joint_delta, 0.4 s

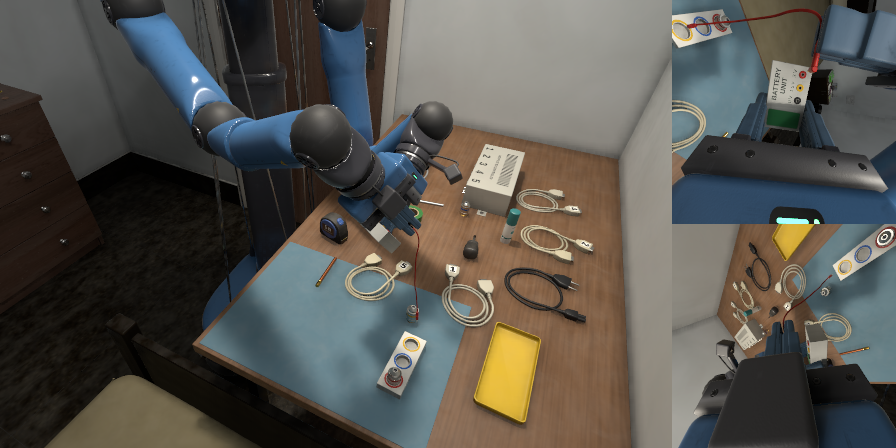R joints -32 61 55 37 -99 22, 587 261 286, -14 61 -78, 32 -71 -62, 4. L joints 23 10 128 51 -100 -149, 529 224 237, 62 -56 -55, 14 -61 78, 44. Torso joints 616. Base. Camera 1064 88 692, -77 9 -64, 12 99 0

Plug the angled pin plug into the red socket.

R501491513501496502496 L500500500500500500490 B500500500
